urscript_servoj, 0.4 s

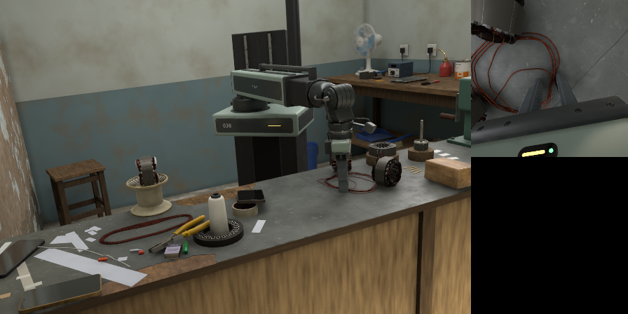R joints -45 93 1 -89 -52, 485 439 13, 0 3 -100, 99 11 0, 28. Torso joints 519. Camera 1645 630 454, -88 -39 -28, -38 92 -9
servoj([-0.7812, 0.093, 0.0221, -1.5521, -0.9016])
rq_move(191)
set_torso([0.519])

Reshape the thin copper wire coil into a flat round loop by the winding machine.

servoj([-0.7655, 0.082, 0.0198, -1.5483, -0.7536])
